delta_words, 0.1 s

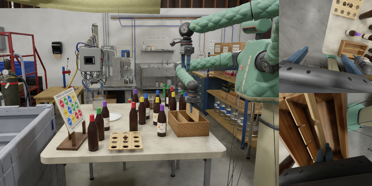R 419 517 1770, 0 100 -3, 100 1 9, 4. L 268 121 1347, 0 100 0, -4 0 100, 110. Base. Camera 667, 0 20 98, 100 1 0

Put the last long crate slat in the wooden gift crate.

R down 7 near 1 tipaway 1 close 4 L right 0
